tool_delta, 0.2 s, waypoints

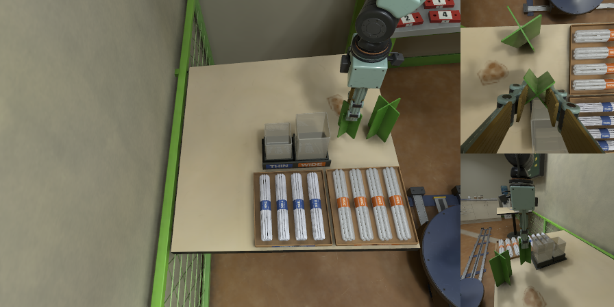R 259 873 628, 0 100 0, -19 0 -98, 35. Camera 1070, -12 86 49, 99 13 0

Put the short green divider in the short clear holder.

R493505448499502493497
